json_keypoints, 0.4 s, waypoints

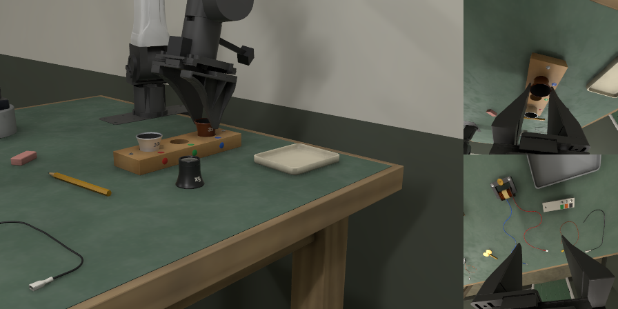R 400 -296 127, 3 1 -100, 2 100 1, 75. L 326 233 46, 3 -26 -97, 99 11 0, 36. Camera 998 -303 248, -72 63 -29, 66 75 0
{"right": {"points": [396.9, -297.2, 246.7, 399.0, -343.8, 126.4, 401.0, -248.8, 127.2]}, "left": {"points": [322.8, 264.3, 162.3, 353.7, 236.6, 46.2, 297.9, 230.3, 46.5]}}

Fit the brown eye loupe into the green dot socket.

{"left": {"points": [324.6, 241.1, 189.3, 349.4, 222.5, 71.1, 303.6, 217.3, 71.3]}}
